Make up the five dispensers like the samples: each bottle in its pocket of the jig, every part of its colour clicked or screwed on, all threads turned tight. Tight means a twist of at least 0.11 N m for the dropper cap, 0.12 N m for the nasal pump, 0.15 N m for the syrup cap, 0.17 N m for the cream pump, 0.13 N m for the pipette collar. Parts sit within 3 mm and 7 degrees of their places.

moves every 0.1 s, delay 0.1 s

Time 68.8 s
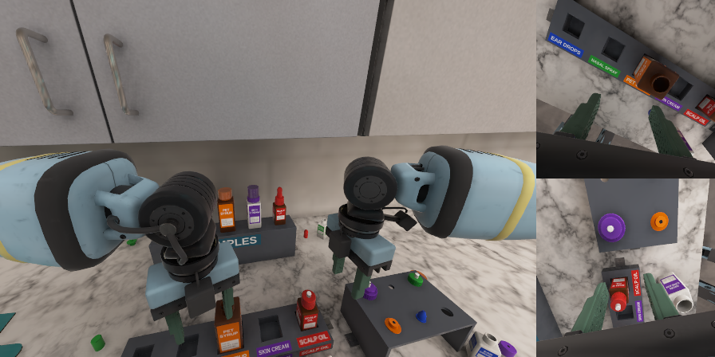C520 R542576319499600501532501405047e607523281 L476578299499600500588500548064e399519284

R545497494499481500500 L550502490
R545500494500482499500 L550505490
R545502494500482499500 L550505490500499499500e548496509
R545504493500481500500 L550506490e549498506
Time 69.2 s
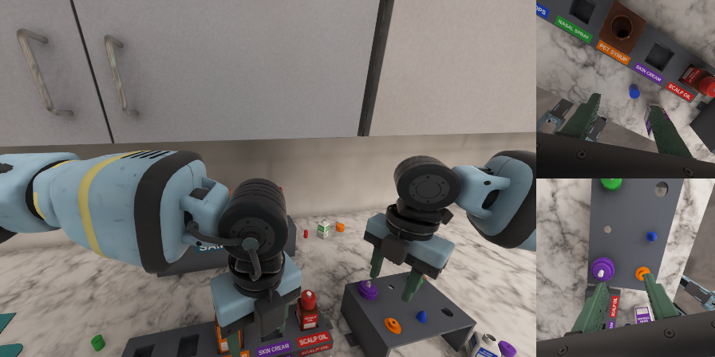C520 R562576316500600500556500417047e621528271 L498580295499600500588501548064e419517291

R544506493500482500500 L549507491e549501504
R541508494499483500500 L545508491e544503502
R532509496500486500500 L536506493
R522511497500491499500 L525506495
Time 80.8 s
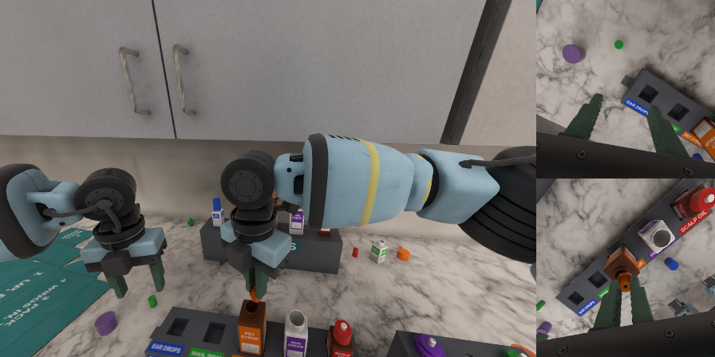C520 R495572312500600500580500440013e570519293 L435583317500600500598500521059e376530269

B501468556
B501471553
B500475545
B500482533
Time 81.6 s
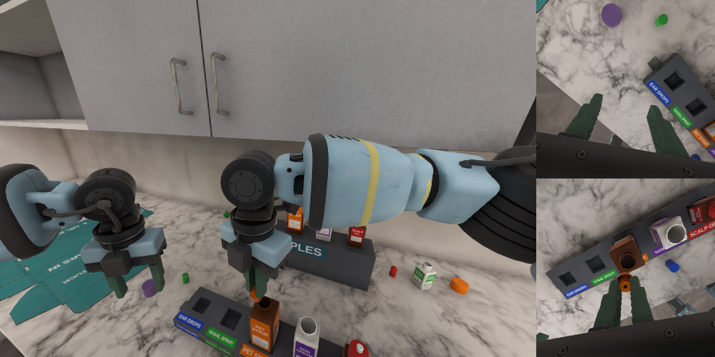C520 R495572312500600500580500440013e569519294 L435583317500600500598500521059e375530269

hold
hold
hold
hold
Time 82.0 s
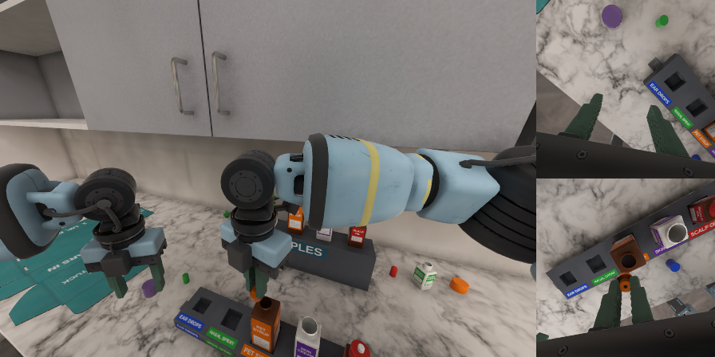C520 R495572312500600500580500440013e569519294 L435583317500600500598500521059e375530269

R504500503
R509499505
R511500506
R509501505
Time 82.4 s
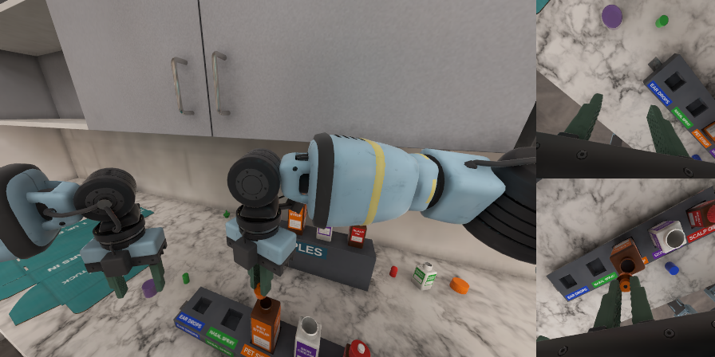C520 R498572314500600500580500440013e572520293 L435583317500600500598500520059e375530269

R505501503
hold
hold
R499509499
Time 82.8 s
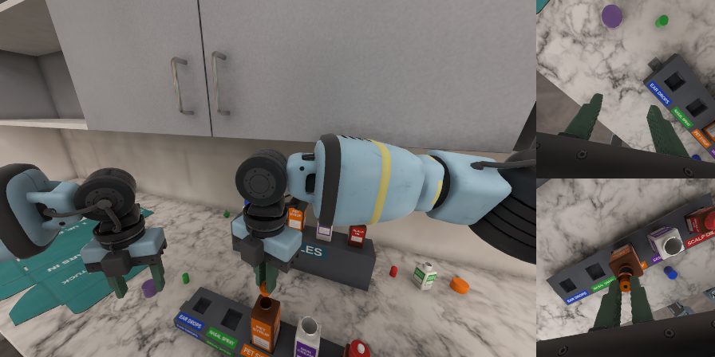C520 R499572314500600500580500440013e573520293 L435583317500600500598500521059e375530269

R498517498
R499518498
R499513500
R500511500
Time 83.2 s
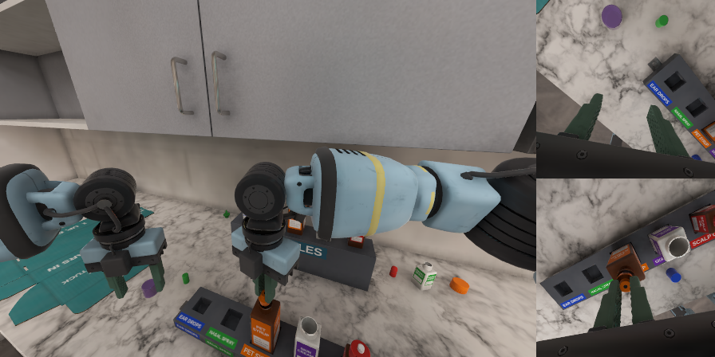C520 R499578314500600500580500440013e573523294 L435583317500600500598500521059e375530269

R500510499
R500509500
hold
hold
R500509500
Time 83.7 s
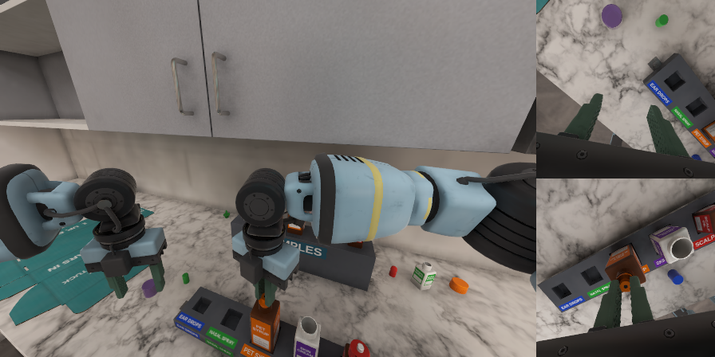C520 R499580314500600500580500440013e573524295 L435583317500600500598500521059e375530270

R500512500
R500515500
R500516500
R500517500
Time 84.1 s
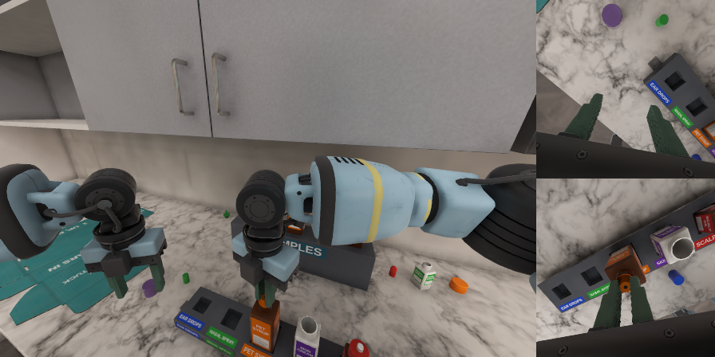C520 R499581314500600501580501440013e573525296 L435583317500600500598500521059e375530270

R500517500
R500517500
R500513500
R500508500
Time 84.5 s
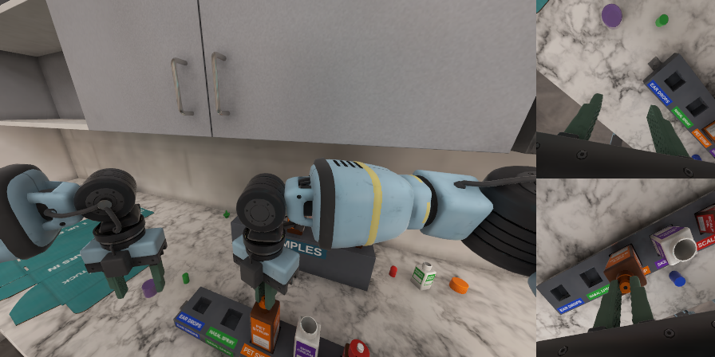C520 R499582314500600501580501440013e573525296 L435583317500600500598500521059e375530270

R499503500e498499500
R499499500e498496499
R500494500e498496499
R500493500e500497499
R500494500e500497499
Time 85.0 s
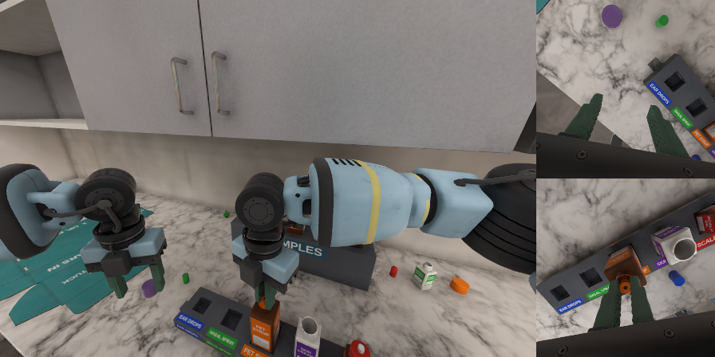C520 R499581314500600500580500440013e573524295 L435583317500600500598500520059e375530269

R500497500
hold
hold
R500504500
R500508500
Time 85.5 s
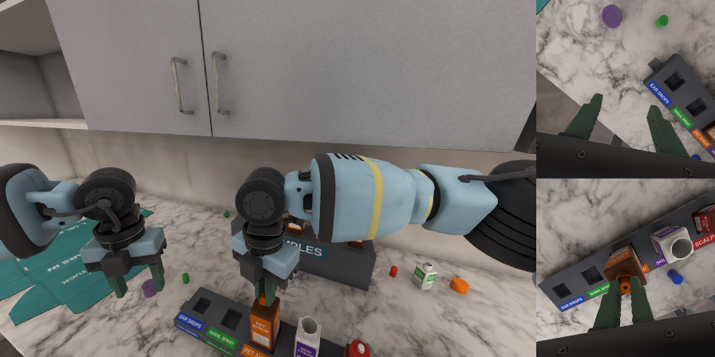C520 R499580314500600500580500440013e573523295 L435583317500600500598500521059e375530269

R500507500
hold
hold
R500500500500500500539
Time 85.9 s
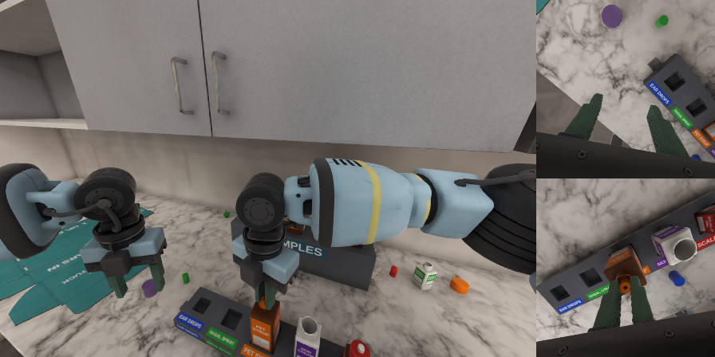C520 R499582314500600500580500440013e573524295 L435583317500600500598500521059e375530269

hold
hold
hold
hold
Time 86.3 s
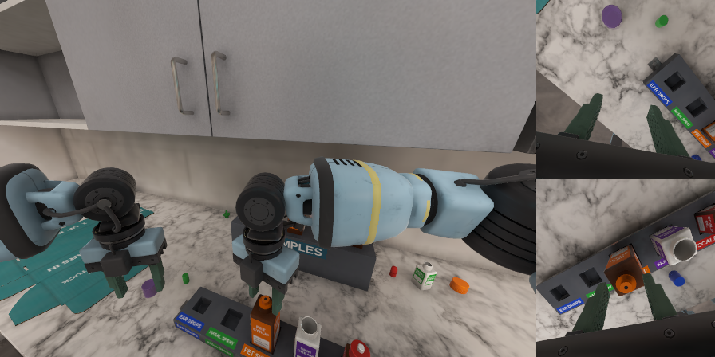C520 R499582314500600500580500440052e573524295 L435583317500600500598500521059e375530269

hold
R501500501500499500500
R509500505500497500500
R518500511500495500500
R526501513500492500500
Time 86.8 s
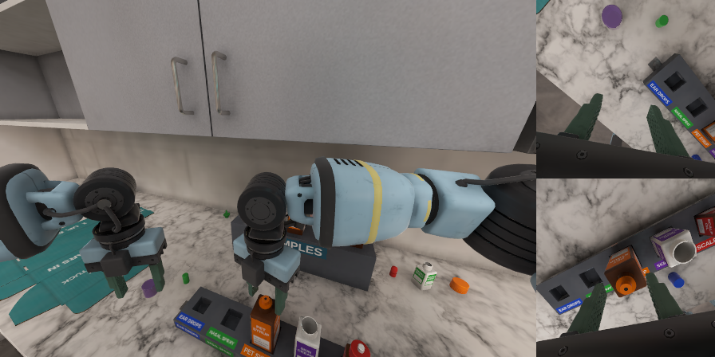C520 R500582315500600500581500441052e574525295 L435583317500600500598500521059e375530269

R532502513500490500500
R541504513500487500500e535504492
R548505512500484500500
R552505511500483500500
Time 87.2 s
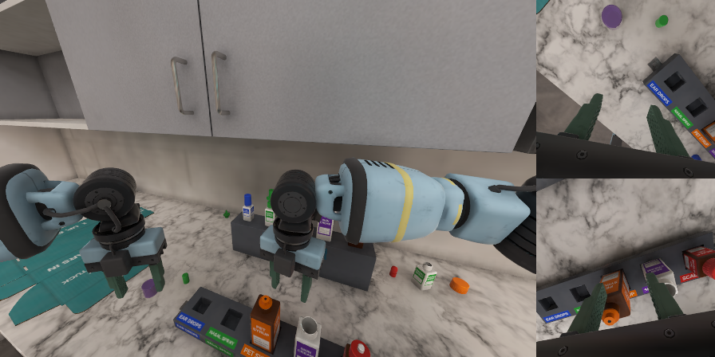C520 R517583321500600501590500457052e590528292 L435583317500600500598500521059e375530269

R553507510500483499500
R553506510500482500500
R553507510499482500500e537509481
R554506510499483500500e534507479
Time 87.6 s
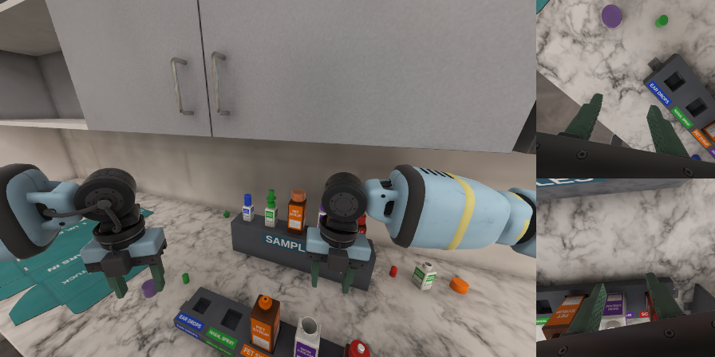C520 R537586325500600501598500478052e604532287 L435583317500600500598500520059e375530269

R553506510500483499500e531507479
R553507510500482499500e529510478
R553506510500482500500e525511480
R553506511500482500500e522510481
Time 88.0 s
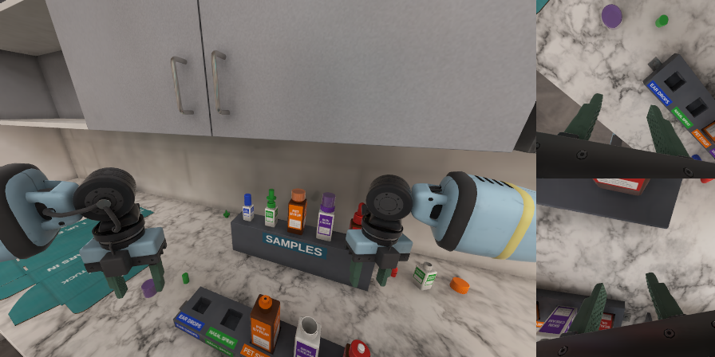C520 R561588329500600500600500505052e617535277 L435583317500600500598500521059e375530269

R553507511500482500500e520507480
R553507510500482499500
R553506510500482499500
R552508510499483499500
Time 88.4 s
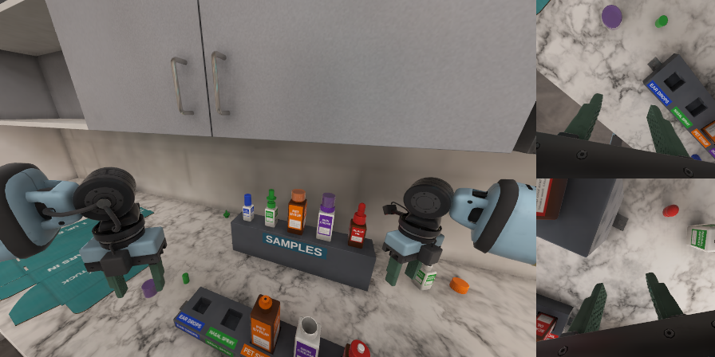C520 R584591333500600500595500531052e626539269 L435583317500600500598500521059e375530269

R549506511500484500500
R543506511501485500500
R539507511501486500500e503502497
R539508513500486500500e499501502
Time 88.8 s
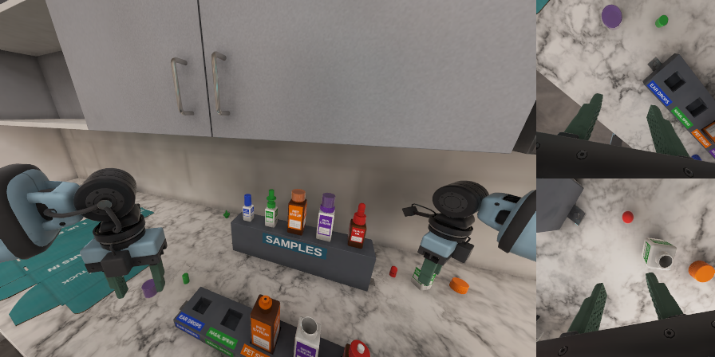C520 R605595337500600500585500552052e630543265 L435583317500600500598500521059e375530269

R541509515500485499500e497504505
R543511516501484499500e496504506
R544513516500483500500
R536508514501486500500
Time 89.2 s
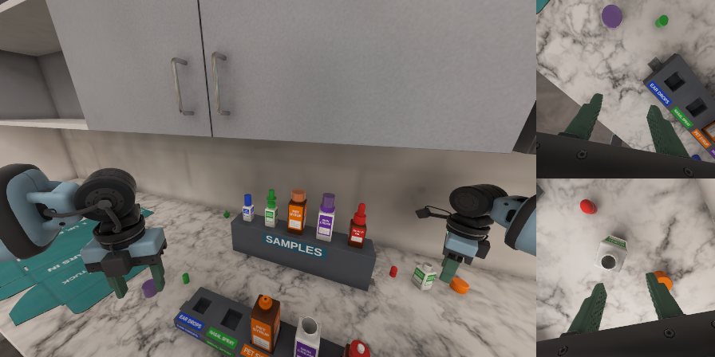C520 R623599342500600499572500570052e629544266 L435583317500600500598500521059e375530269

R524506510501490500500
R513503505
R504501502
hold
